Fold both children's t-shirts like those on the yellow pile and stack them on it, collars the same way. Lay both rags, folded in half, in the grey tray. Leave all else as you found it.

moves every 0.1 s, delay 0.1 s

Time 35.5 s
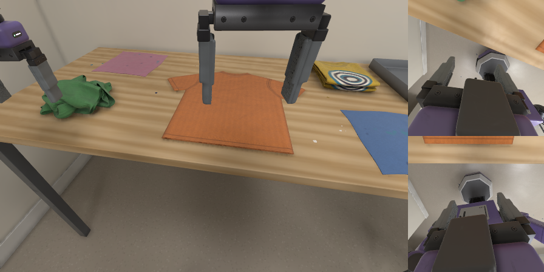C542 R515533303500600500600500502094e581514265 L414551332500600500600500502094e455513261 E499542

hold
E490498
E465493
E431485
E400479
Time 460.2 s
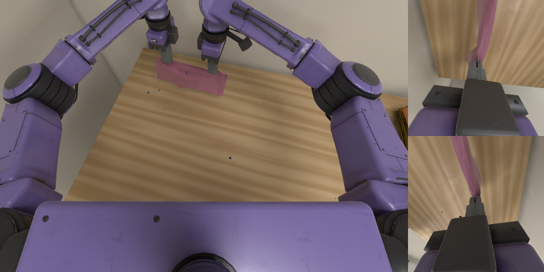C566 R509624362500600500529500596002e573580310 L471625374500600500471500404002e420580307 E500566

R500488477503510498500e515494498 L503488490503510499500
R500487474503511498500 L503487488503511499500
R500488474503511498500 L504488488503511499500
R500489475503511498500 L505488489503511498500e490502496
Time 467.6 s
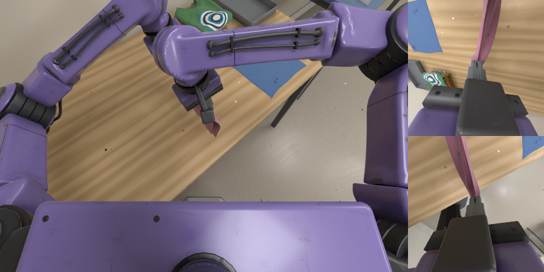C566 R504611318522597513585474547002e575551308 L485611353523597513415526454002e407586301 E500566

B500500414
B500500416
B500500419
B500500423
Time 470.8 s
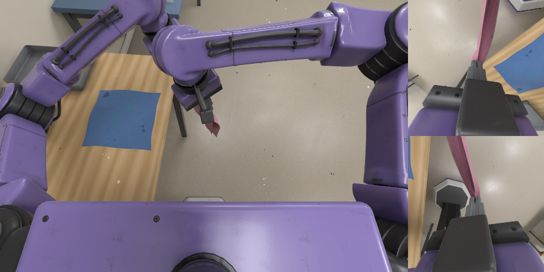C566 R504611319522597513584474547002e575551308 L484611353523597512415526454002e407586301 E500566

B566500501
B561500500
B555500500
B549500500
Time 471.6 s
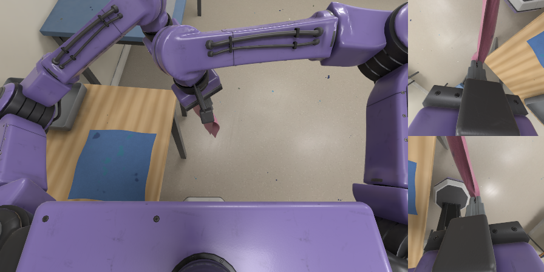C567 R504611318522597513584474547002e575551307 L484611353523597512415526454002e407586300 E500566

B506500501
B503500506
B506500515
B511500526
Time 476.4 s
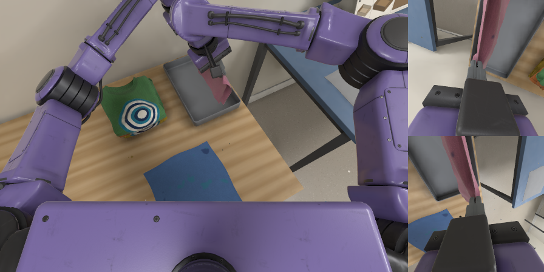C566 R516615354537591518581459542002e572559310 L497615390537591518419541458002e434583309 E500566

R513518526504500494500 L513517527504499495500
R512518517 L511517518503499496500
R510518510 L510517511
R509517506 L508517506
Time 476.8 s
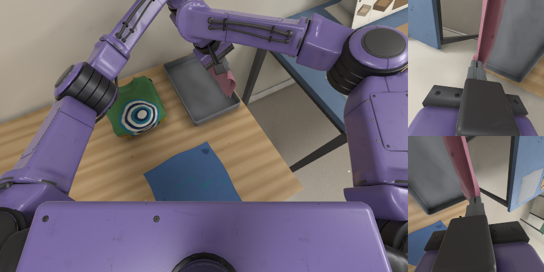C566 R519620361542588521579453540002e570563311 L501620397541589521421546459002e441581310 E500566

R507517504 L507517504501500500500
R506517503 L505517503
R504516501 L504516502
R502512500 L502512501
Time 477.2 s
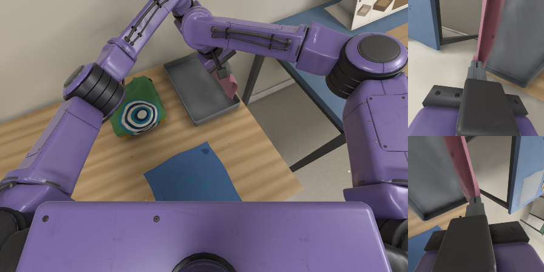C566 R522627363542588521579453540002e571566311 L503627398541588521421547459002e446582310 E500566

R501506500
hold
L500500500
hold
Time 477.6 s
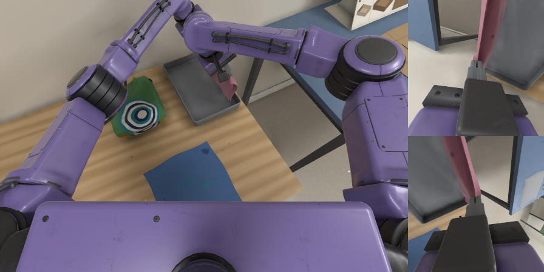C566 R522628363542588522579453540002e572567311 L503628398541588521421547459002e446582310 E500566

hold
hold
hold
hold
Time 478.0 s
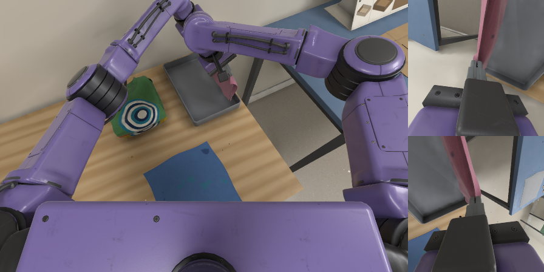C566 R522628363542588522579453540002e572567311 L503628398541588521421547459002e446582310 E500566

hold
hold
hold
R500504500e499507501 L499504500
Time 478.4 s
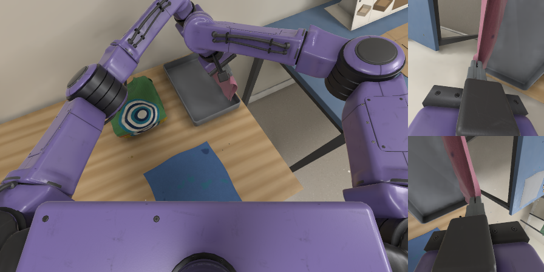C566 R522628363542588522579453540002e572567311 L503628398541588521421547459002e447582310 E500566

R499508499 L499508500
R499512499 L498512500
R498513499 L498513500
R498514498 L498514499
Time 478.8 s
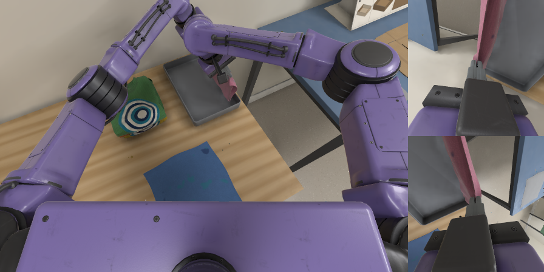C566 R522631363542588522579453540002e571570311 L503631398542588521421547459002e446583309 E500566

R497515498 L496514498
R494517496 L493516496
R490518495 L490518495e486518496
R486520493 L486521493
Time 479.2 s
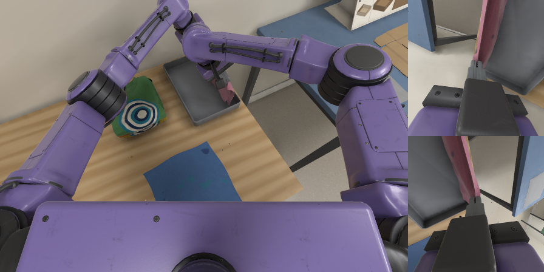C566 R520636362542588521579453540002e570571311 L502636397541588522421547459002e445585309 E500566

R484520491e487512500 L484520492
R483520491e485514500 L482520492
R483518491 L483518491
R483517491 L483517491
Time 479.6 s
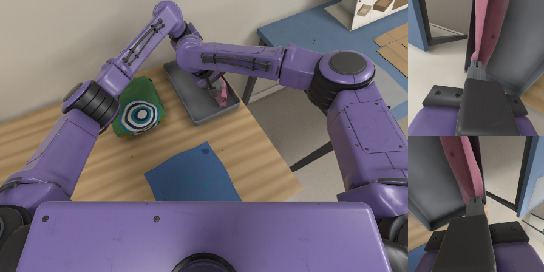C566 R515642360542588521579453540002e566575311 L497642395541588522421547459002e439592307 E500566

R484515491 L483515491
R484515491 L484515492
R484515491 L484514492
R485514492 L485515492
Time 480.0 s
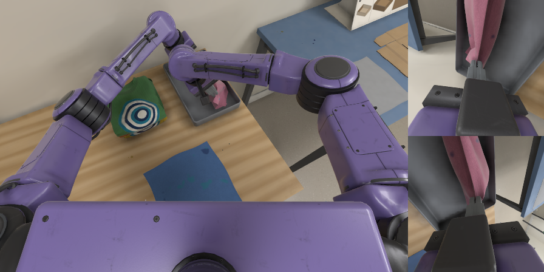C566 R510647357542588522579453540002e562578311 L492647392541588522421547459002e432596305 E500566

R485514492 L485514492
R486514492e488511497 L485515492
R486514492 L486513493
R487513492 L486513493e488511492
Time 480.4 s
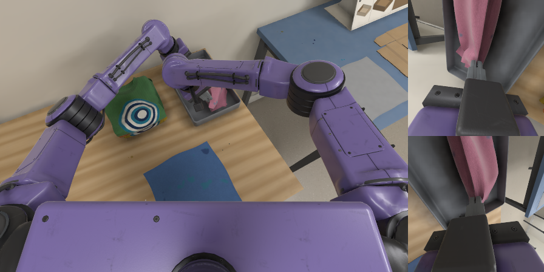C566 R505653354542588521579453540002e556581310 L486652389541588522421547459002e425600303 E500566

R487512493 L487513493
R487512493 L487513493
R487512493 L487512494
R488512493 L488511494
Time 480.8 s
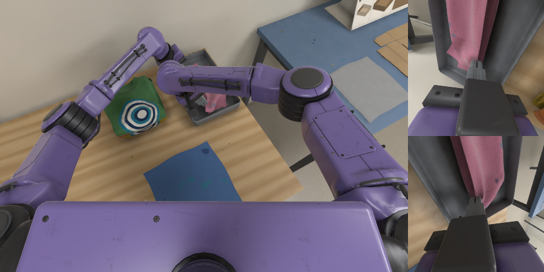C566 R501656352542588522579453540002e552584309 L482656387541588522421547459002e422603300 E500566

R489511494 L489511494
R492508496 L492508496
R496504498
hold
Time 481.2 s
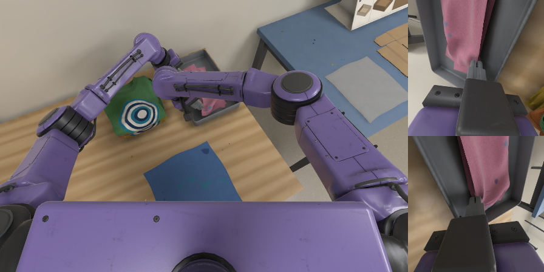C566 R498659350542588522579453540002e549585308 L479659386542588521421547459002e419604299 E500566

hold
hold
R500499500499500502514 L500500500499500502514
R500499500498500503500 L500499500499500503500
R500499500497500505500 L500499500498500505500
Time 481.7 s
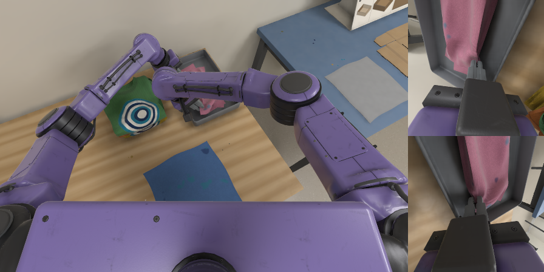C566 R498659350541589521579454540016e549585308 L479659386541589521421546459016e420603299 E500566

R500499499497500506500 L500499500497500506500
R498499499496500508500 L498500499495500509500
R497500498494500511500e518504501 L497500498494500511500
R495500497493500513500 L496499497493500513500
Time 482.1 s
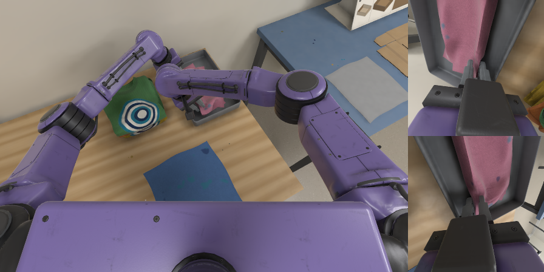C566 R497659350536592518582460542016e552585309 L478659386536592518419540458016e422602301 E500566

R495501497493500515500 L494500497493500514500
R494501497493500515500 L494500497493500515500e524489510
R494500497493500515500 L494499497493500515500e526490509
R496494498494500512500 L496494497494500512500
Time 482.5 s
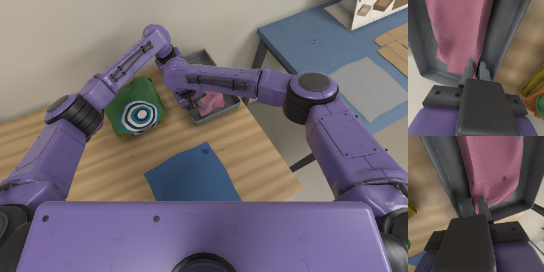C566 R495660349519598510587478544016e559587309 L477659385520598510413522455016e430597305 E500566

R497488498495500508500 L497488498496500509500
R498479499497500506500e512495501 L498480499497500506500
R499473498498500504500e511491502 L498474499498500505500
R500469498e509488503 L500469498499500502500
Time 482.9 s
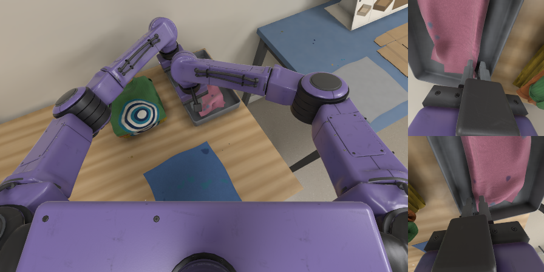C566 R494655349510599505588489545016e564586309 L476655384510599505412511454016e433594306 E500566

R503468497500500500500e506484504 L503468496500500500500
R505467494500500498500e508481503 L505466494501500498500
R507465491501500497500e509480503 L507465491501500497500
R510463488501500497500 L510463488
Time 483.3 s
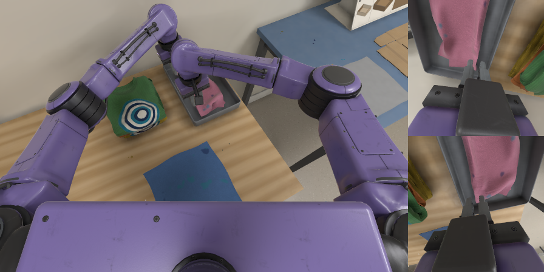C566 R495645347509599505589490545016e566580310 L476645383509599506412511454016e429591307 E500566

R512463487501500497500 L512463487501500497500
R510473490 L510472489
hold
R502495497500500499500
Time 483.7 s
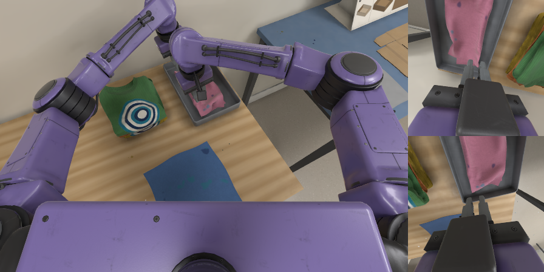C566 R498634344512599506588487545016e570574311 L480634379512599507412514455016e425589307 E500566

L500499500
hold
hold
hold
